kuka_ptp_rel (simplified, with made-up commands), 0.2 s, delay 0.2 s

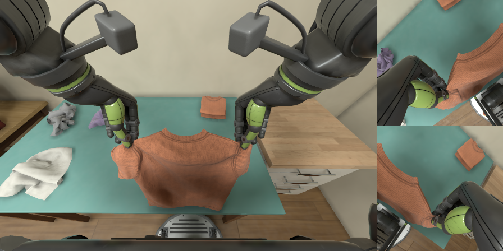R joints 121 47 -74 131 118 -96 85, 257 -116 1143, -38 5 -92, 92 13 -37, 0, tips 16 38 125, 20 52 126, 4 48 126, -12 47 121, -28 49 109. L joints 130 51 -84 131 120 -92 80, 259 129 1144, -38 -5 -92, -92 12 38, 0, tips 16 -39 125, 21 -53 126, 5 -50 127, -12 -46 122, -28 -49 109. Torso joints 400. Base. Head 0 48. Camera 98 0 1368, 67 0 -74, 0 -100 0

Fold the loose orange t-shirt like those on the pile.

R: PTP_REL {A1 -3.24, A2 -0.40, A3 -2.02, A4 -2.60, A5 -4.72, A6 1.13, A7 -3.27}
L: PTP_REL {A1 -3.33, A2 -0.65, A3 -1.93, A4 -2.40, A5 -4.38, A6 1.43, A7 -2.53}
